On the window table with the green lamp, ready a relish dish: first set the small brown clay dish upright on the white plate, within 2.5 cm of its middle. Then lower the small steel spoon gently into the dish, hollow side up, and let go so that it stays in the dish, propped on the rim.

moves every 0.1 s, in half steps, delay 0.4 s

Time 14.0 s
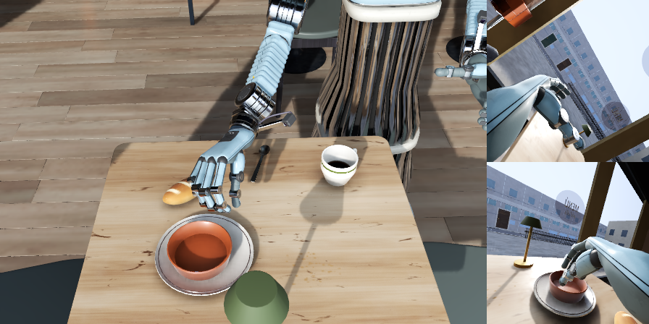C544 R489684410513581442441459430022t516569628i524608628m506608627r489609622l473611606e525646532 L603641440407485466465502594108t516477626i525345627m507345627r489344622l472344603e656639560

Rt500496501i500506502m500496498r500499500
Rt499484503i498521504m499484493r500486495l501493499
Rt500472502i496535502m499472475r500466479l502479496
Rt501464499i494535498m500469462r501460463l506456475
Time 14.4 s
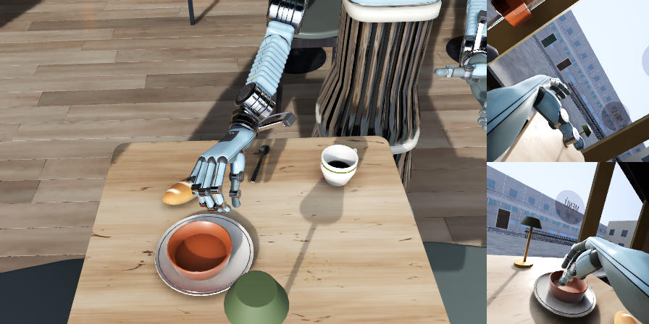C544 R489684410513581442441459430022t516569628i524608628m506608627r489609622l473611606e525646532 L603641440407485466465502594108t516477626i525345627m507345627r489344622l472344603e656639560

Rt501470497i494527495m501478470r501470458l506458464
Rt500477496m501491485r501486471l504473465
Rm501496491r501496486l502492483
Ri499502500m501498493r501500496
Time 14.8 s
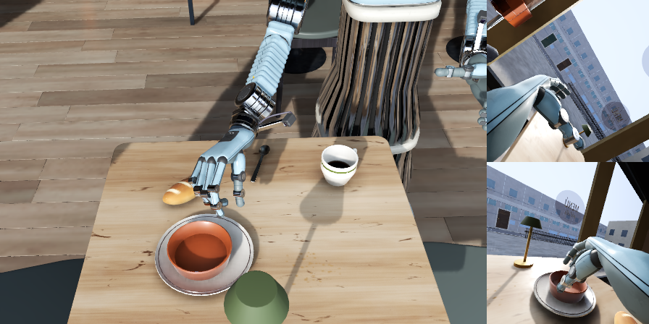C544 R489684410513581442441459430044t516550631i522635632m505585611r488584610l474597604e525646532 L603641440407485466465502594108t516477626i525345627m507345627r489344622l472344603e656639560

Rr501500498l501500497
hold
Rr500500499
R499498502500498500500t500508502i500491500l501499497
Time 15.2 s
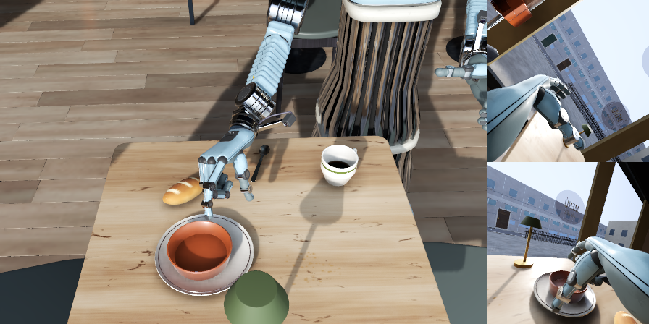C544 R489684410513581442441459430073t516522627i517655627m507570585r490563573l479561567e525646532 L603641440407485466465502594108t516477626i525345627m507345627r489344622l472344603e656639560

R499498506502494501500t500522501i500488500l501499498
R503498514504486501500i500488500
R505500521504478501500i500489499
R505500528507470502500t500504499i500488500
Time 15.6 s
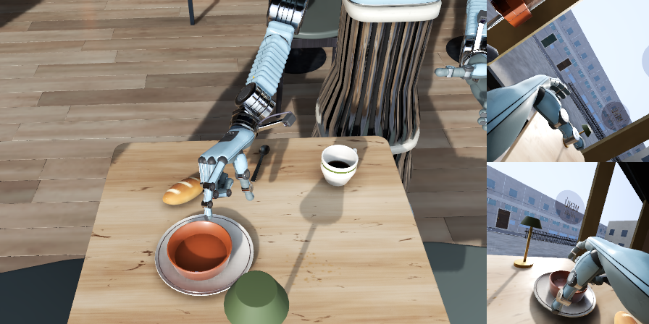C544 R489684410513581442441459430074t516521626i516655627m507569582r491563572l479562565e525646532 L603641440407485466465502594108t516477626i525345627m507345627r489344622l472344603e656639560

R507498531509466502500i500488500
R508500535509466502500i500487500
R508500535509466502500t501503498i500488500
R508498533511464502500t500509500i500488500
